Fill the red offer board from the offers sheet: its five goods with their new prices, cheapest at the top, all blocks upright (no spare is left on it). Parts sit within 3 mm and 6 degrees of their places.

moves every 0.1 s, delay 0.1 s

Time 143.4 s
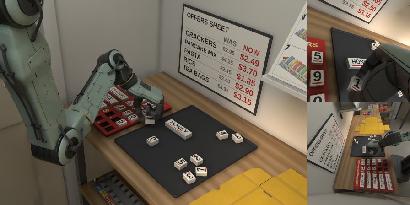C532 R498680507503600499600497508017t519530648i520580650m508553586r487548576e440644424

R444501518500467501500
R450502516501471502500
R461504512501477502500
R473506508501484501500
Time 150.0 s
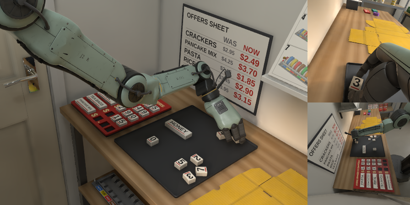C532 R578688493539592511533498406018t519531649i520583650m508552589r487548580e483619455

R500499500t500501500i500499500
R500496500t500502499i500498499m500500499r500500499
R500492500m500500498r500500498
R500487499t500504499i500496499m500500497r500500497
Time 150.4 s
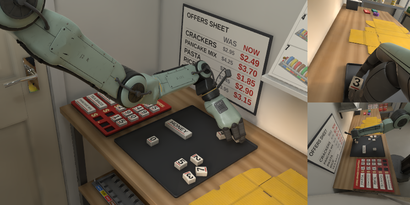C532 R578687493539592512533498406016t519532649i520582650m508552589r487548579e483619455

R499483500
R494486501500498499500
R487492503500494499500
R476497505500489500500
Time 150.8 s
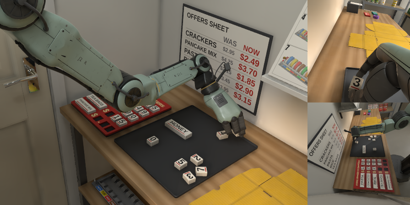C532 R576681494539591513535498406016t519532649i520582650m508552586r487548577e480621454

R467498507500485500500
R461499508500482500500
R456500509500479500500
R452501511500477500500
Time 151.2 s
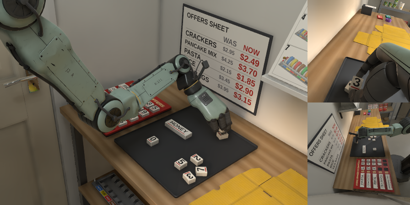C532 R561680498534591522557498418016t519532649i520582650m508552586r487548577e467632445

R448501512500475500500
R444501513500473500500
R443501513500472500500
R443501513501472501500
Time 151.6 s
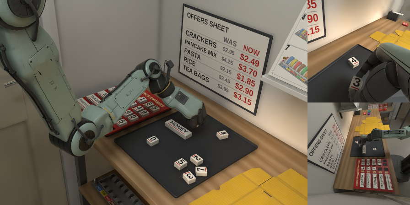C532 R537680505524592532584497446016t519532649i520582650m508552586r487548577e450642431

R444501513501473501500
R443501514501473500500
R443501515501472501500
R443501515500472501500
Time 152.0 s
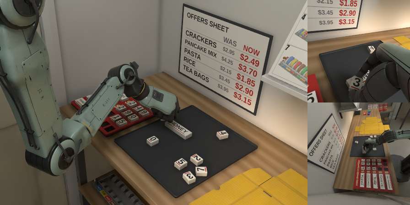C532 R512680512509592539599497484016t519532649i520582650m508552586r487548577e439645416

R443500514500472501500
R444501514501472501500
R444501515501472501500
R445500515501473501500
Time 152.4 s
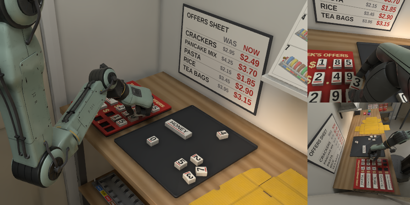C532 R487680519492592539597497526016t519532649i520582650m508552586r487548577e433646407

R450502514501476502500
R459503511500480502500
R470505508500485501500
R481506505501490501500
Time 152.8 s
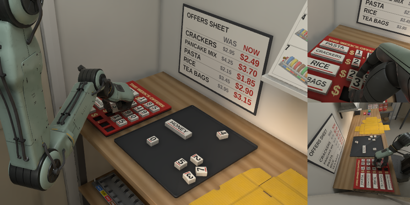C532 R466681525480592534583498556016t519532649i520582650m508552586r487548577e433646404

R491504502
R498501500500499501500
R500500500
hold
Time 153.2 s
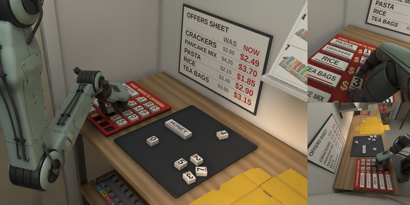C532 R463682526477591533579498561016t519532649i520582650m508552586r487548577e433646403

R500502500
R500506500
R500509499
R500508500
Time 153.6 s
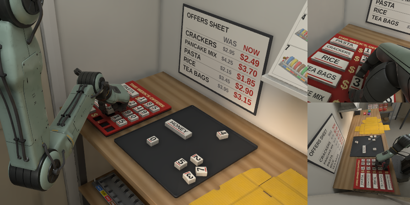C532 R463685526477591533579498561016t519532649i520582650m508552586r487548577e432646403

R500506500
hold
hold
hold
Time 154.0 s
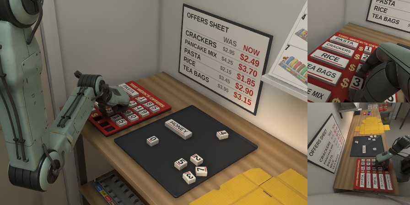C532 R463686526476591533579498561015t520532649i520582650m508552586r487548577e432646403

Rt500502500i500498500
Rt500501500i500499500
Rt500499500i500501500
hold
Rt500498500i500501500
Ri500501500
Rt500497500i500502500
Ri499502500
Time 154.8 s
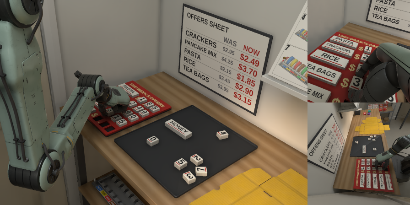C532 R463686526477591533579498561017t520531649i520583650m508552586r487548577e432646403

Rt499497500i499502500
R499501500t499496500i499503499
R499498499i499504500
R499492499t499496500
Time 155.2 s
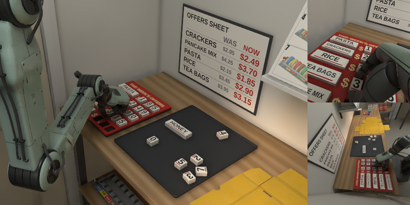C532 R462686526477591533579498561019t520530648i520584650m508552586r487548577e432646403

R501488499500502500500t500502500i500500501m500500503r500500503
R506489498500506500500t500505500i501496500
R513493495500512500500i501495500
R523496491500522500500i501494500
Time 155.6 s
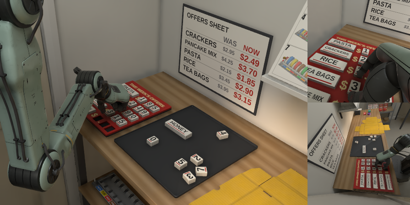C532 R463682525478591534582498557021t520529648i520586650m508552588r487548579e432646403

R531498486500530499500i500498500m500501500r500500499
R536499483500535499500t500498500m500500501r500500501
R539500481499538500500t500499500i500499500r500500501
R540500479499539500500t500501500i500497500m500500499r500500499
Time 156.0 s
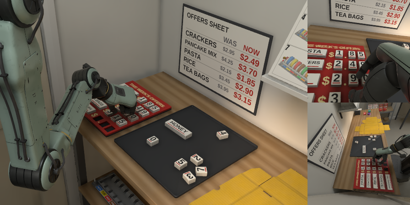C532 R477681519494591541598498518017t520531648i521582650m508552589r487548579e433646404

R540500478499538499500m500500497r500500497
R540500477499536499500t500501500i500499500m500501500r500500499
R538500475499534499500m500500502r500500501
R537500473499533499500
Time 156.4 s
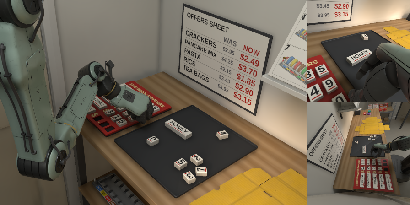C532 R495681508517591537593499462015t520532648i521580650m508552588r487548578e435646413

R536500472499531500500
R535500471499529500500
R534500469499528500500
R533500468499526500500
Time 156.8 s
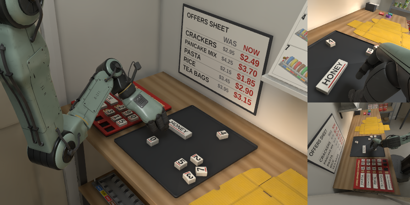C532 R511681495532591526565499424015t520532648i521580650m508552590r487548579e439645421

R532500466499524500500
R530500464499522500500
R529500463499521500500
R528500461499519500500
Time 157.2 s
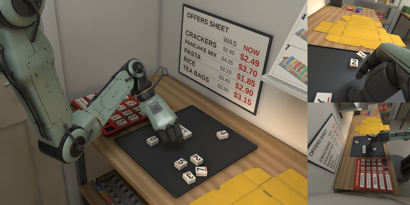C532 R525681479539591513533499406015t520532648i521580650m508552590r487548579e445643426

R527500461499517500500
R523501463499514500500
R519502468499511499500
R513503477499507499500
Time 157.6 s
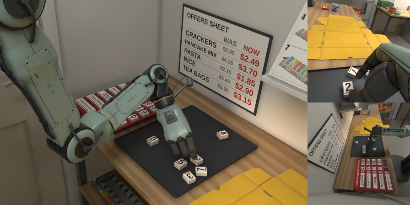C532 R536681461540592502508499400015t520532648i521580650m508552590r487548579e450643426

R507503486499504500500
R503502493
hold
hold
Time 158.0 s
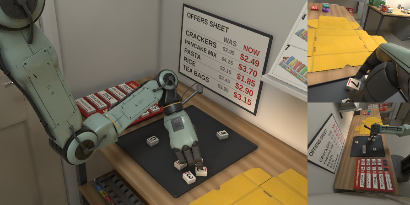C532 R539682453540591498501498400015t520532648i521580650m508552590r487548579e451643425

R500500499
R502500497
R503501495
R504502494
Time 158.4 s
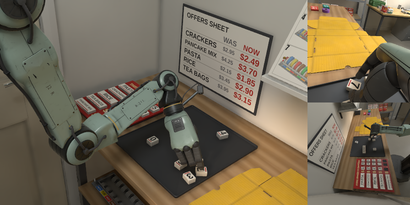C532 R540682452540591498501498400015t520532648i521580650m508552590r487548579e451643424

R504503494
R502507497
R500511499
R500512500
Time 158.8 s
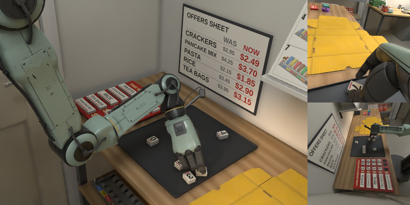C532 R541684450540591498501498400015t520532648i521580650m508552590r487548579e451643424

R500511500t500501500i500498500
R500506500t500504500i500495500
R500502500i500495500
Rt499504500i500494500
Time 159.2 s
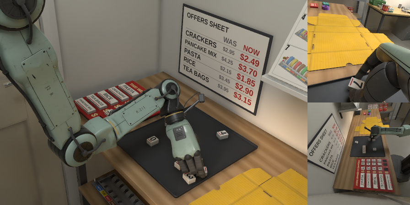C532 R541688450541591498501497400012t520534648i521577650m508552590r487548579e451643423

R500499500t500501500i500497499m500500499
R500496500m500500498r500500499
R500492500m500500497r500500498
R500486500
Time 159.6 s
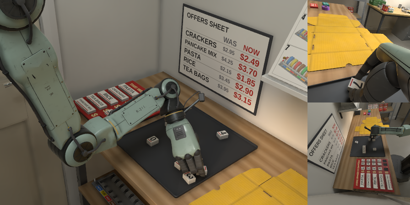C532 R541686450540591498501497400011t519533649i521576650m508552588r487548578e451643423

R500483501i500499500m500500498r500500498
R498487502500495500500
R497493505500489500500
R493496509500478500500
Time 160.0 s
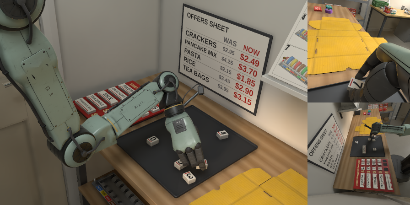C532 R540681451540592500506498400012t519533649i521576650m508552586r487548577e451643423

R490497514500468500500
R487498517501461499500
R485500518501457499500
R485500518501458500500
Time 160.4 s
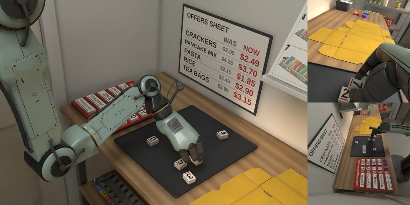C532 R536680459535592520554498416012t520533649i521576650m508552586r487548577e439646412

R486500518501461500500
R488500517501464499500
R488500515501468499500
R488500514501470500500
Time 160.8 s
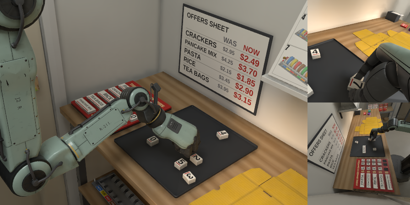C532 R530680467518592535592498460012t520533649i521576650m508552586r487548577e427646401

R488500514501471500500
R489499514501472500500
R488500514501473500500
R487500514501473500500
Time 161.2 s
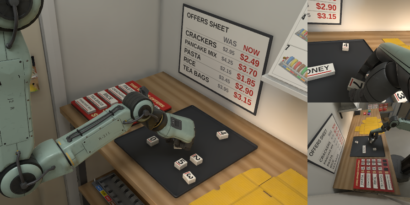C532 R524680474501592539600498503012t520533649i521576650m508552586r487548577e423645399

R487500514501472500500
R485500516501470501500
R483500518501468501500
R481500518501467501500
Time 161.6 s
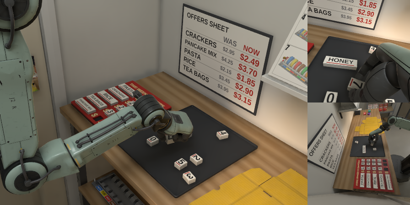C532 R517680481484592536589498545012t520533649i521576650m508552586r487548577e426646402

R480500518501467501500
R479499518500468501500
R478499518500469501500
R477500517500471501500
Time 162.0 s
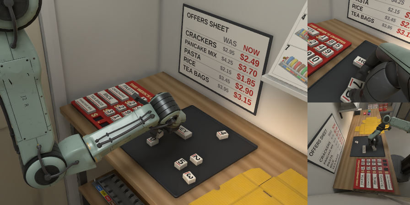C532 R507680489469592524557498582012t520533649i521576650m508552586r487548577e436646408

R476500517500472501500
R475499516500473502500
R474499516500474502500
R474500515500475501500
